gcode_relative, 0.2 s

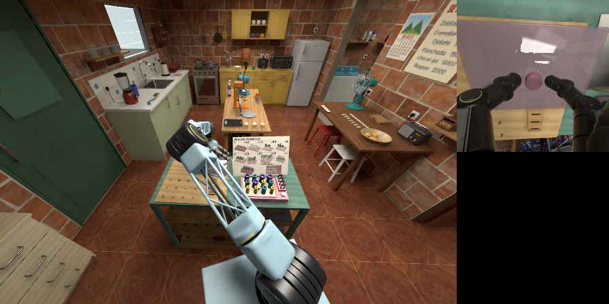R 881 73 970, -2 -7 -100, -32 -94 7, 37, tips 0 -31 176, 30 124 157, 0 30 178, -30 124 157. Base. Head -15 41. Camera 22 181 1766, 73 -20 -65, -27 -96 0

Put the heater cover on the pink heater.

G91 G1 X0.0 Y0.0 Z0.0 A0.0 B0.0 C0.0 S34.4
M100 (thumb) 0.0 2.4 -0.1
M100 (middle) 0.0 -2.1 0.1
